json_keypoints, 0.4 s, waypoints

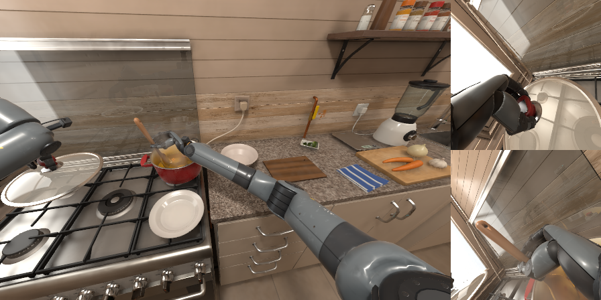R 752 130 180, 6 98 -17, 97 -2 25, 15, tips 17 30 123, 25 62 124, 6 61 124, -14 61 120. L 647 428 216, 9 9 -99, -71 -69 -12, 28, tips 17 -22 123, 26 -69 124, 6 -63 123, -14 -62 121. Base. Head -15 34. Camera 137 -22 520, 80 -22 -56, -26 -97 0
{"right": {"points": [744.6, 12.3, 200.3, 734.9, 130.8, 176.1, 768.4, 130.2, 184.8], "thumb": [16.8, 30.4, 123.2], "index": [24.9, 61.9, 124.5], "middle": [5.6, 61.3, 124.1], "ring": [-13.8, 60.8, 120.1]}, "left": {"points": [636.5, 416.9, 334.9, 629.6, 411.0, 212.9, 663.8, 444.1, 218.8], "thumb": [16.7, -21.7, 123.0], "index": [25.5, -68.9, 124.2], "middle": [5.6, -63.3, 123.3], "ring": [-13.9, -61.7, 121.0]}, "base": [0.0, 0.0, 0.000], "head": [-0.263, 0.595]}

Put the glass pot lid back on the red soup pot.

{"right": {"points": [784.2, -8.2, 202.5, 781.4, 110.1, 179.9, 800.7, 109.8, 184.9], "thumb": [19.7, 53.5, 115.2], "index": [23.9, 48.0, 119.6], "middle": [5.6, 54.3, 121.1], "ring": [-13.8, 58.0, 119.1]}, "left": {"points": [635.4, 416.2, 337.6, 634.0, 415.4, 216.4, 657.5, 438.2, 220.5], "thumb": [18.9, -45.7, 117.1], "index": [24.5, -52.8, 120.1], "middle": [5.6, -51.4, 117.4], "ring": [-14.1, -61.6, 121.1]}, "head": [-0.261, 0.595]}
